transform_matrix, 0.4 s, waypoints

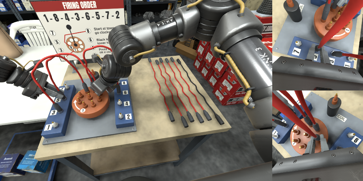R 520 78 111, 38 43 -82, 75 -67 -1, 18. L 547 258 91, 5 -58 -81, -100 -6 -2, 18. Base. Head -10 48. Camera 124 -16 512, 67 -12 -74, -18 -98 0
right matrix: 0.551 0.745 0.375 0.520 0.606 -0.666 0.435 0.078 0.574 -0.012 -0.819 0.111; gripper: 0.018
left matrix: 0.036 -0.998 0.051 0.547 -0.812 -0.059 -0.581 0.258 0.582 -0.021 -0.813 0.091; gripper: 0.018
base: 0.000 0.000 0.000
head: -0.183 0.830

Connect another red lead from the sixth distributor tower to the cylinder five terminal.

right matrix: 0.563 0.745 0.357 0.521 0.619 -0.667 0.416 0.078 0.548 -0.013 -0.837 0.112; gripper: 0.033
left matrix: 0.044 -0.998 0.039 0.547 -0.818 -0.059 -0.572 0.258 0.573 -0.007 -0.819 0.091; gripper: 0.033
